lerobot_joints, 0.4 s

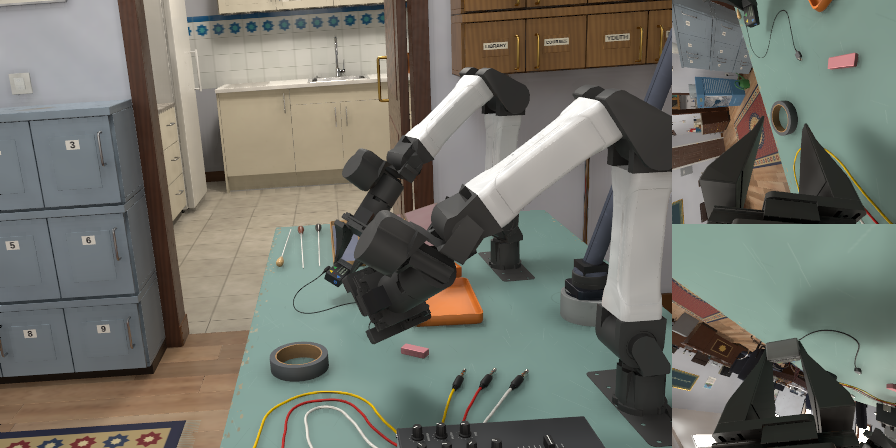R joints 18 -4 131 12 86 -48, 421 -205 62, 60 27 -75, -77 45 -45, 34. L joints -1 -2 126 21 44 47, 384 163 126, 42 -71 -57, -33 46 -82, 48. Camera 509 1128 523, -5 -96 -27, -100 7 -7
{"right_j1.pos": 17.8, "right_j2.pos": -3.8, "right_j3.pos": 131.2, "right_j4.pos": 11.7, "right_j5.pos": 85.7, "right_j6.pos": -48.0, "right_grip.pos": 45, "left_j1.pos": -1.4, "left_j2.pos": -1.9, "left_j3.pos": 125.8, "left_j4.pos": 21.2, "left_j5.pos": 44.1, "left_j6.pos": 47.2, "left_grip.pos": 64}

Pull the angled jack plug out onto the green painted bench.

{"right_j1.pos": 29.9, "right_j2.pos": -9.5, "right_j3.pos": 134.2, "right_j4.pos": 14.5, "right_j5.pos": 101.3, "right_j6.pos": -57.3, "right_grip.pos": 32, "left_j1.pos": 13.8, "left_j2.pos": 10.0, "left_j3.pos": 104.0, "left_j4.pos": 38.4, "left_j5.pos": 45.0, "left_j6.pos": 14.8, "left_grip.pos": 45}
